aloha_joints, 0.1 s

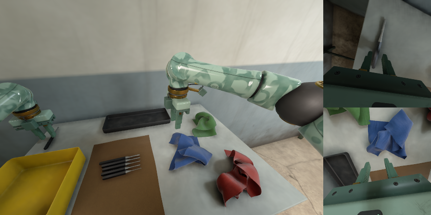R joints 118 16 -88 80 141 -120 0, 568 -56 964, 1 0 -100, -97 -26 -1, 40. L joints 80 57 -41 67 114 -134 -108, 580 523 874, 4 2 -100, 38 -93 0, 28. Torso joints 189. Base. Head 0 32. Camera 226 0 1243, 85 0 -52, 0 -100 0
[1.393, 0.992, -0.714, 1.163, 1.995, -2.339, -1.894, 0.26, 2.059, 0.282, -1.544, 1.393, 2.458, -2.087, 0.002, 0.37, 0.189, 0.000, 0.000, 0.000, 0.000, 0.551]

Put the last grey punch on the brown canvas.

[1.358, 0.984, -0.700, 1.157, 1.950, -2.293, -1.929, 0.26, 2.059, 0.282, -1.544, 1.394, 2.458, -2.087, 0.002, 0.37, 0.189, 0.000, 0.000, 0.000, -0.002, 0.551]
